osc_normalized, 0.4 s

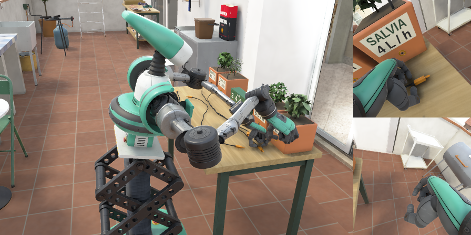R 475 -328 192, 12 18 -98, 82 -57 0, 12, tips 17 28 106, 17 66 108, 7 44 74, -10 40 66, -21 39 59. L 550 -58 2, -1 -21 -98, -100 0 1, 12, tips 17 -28 107, 18 -66 108, 6 -44 74, -10 -40 67, -22 -39 60. Base. Camera -161 -1225 758, 23 88 -42, 97 -24 1

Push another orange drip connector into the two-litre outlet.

[0.000, 0.000, 0.000, 0.000, 0.000, 0.000, 0.75, 0.000, 0.000, 0.000, 0.000, 0.000, 0.000, 0.000, 0.000, 0.000, 0.000, 0.000, 0.000, 0.000, 0.000, 0.000, -0.001, 0.002, -0.058, 0.000, 0.000, 0.000, 0.75, 0.000, 0.000, 0.000, 0.000, 0.000, 0.000, 0.000, 0.000, 0.000, 0.000, 0.000, 0.000, 0.000, 0.000, 0.000, 0.000, 0.000, 0.000]
